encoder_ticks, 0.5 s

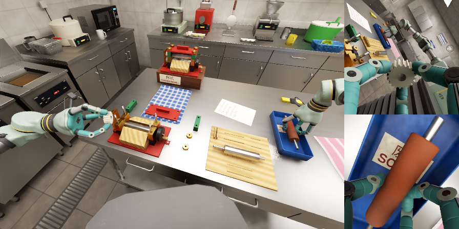R joints 94 69 -115 55 -101 85 -105, 458 -653 40, 2 -1 -100, -42 -91 0, 25, tips 0 -33 147, 6 13 140, -6 13 140. L joints 49 63 -55 101 -35 67 -109, 448 168 239, 0 -100 1, 0 1 100, 33, tips 0 25 145, 22 -12 146, -21 -12 146. Torso joints 383. Base. Head -7 45. Camera 108 -13 571, 70 -8 -71, -12 -99 0
3115,2830,736,2679,897,3014,852,25,0,-33,147,6,13,140,-6,13,140,2605,2766,1417,3198,1645,2814,811,33,0,25,145,22,-12,146,-21,-12,146,383,0,0,2048,1969,2555

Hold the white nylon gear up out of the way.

3084,2827,746,2671,915,2983,852,10,0,0,131,-8,-5,127,9,-5,126,2605,2765,1417,3197,1645,2814,810,18,0,15,142,9,-5,140,-9,-5,141,383,0,0,2048,1970,2556
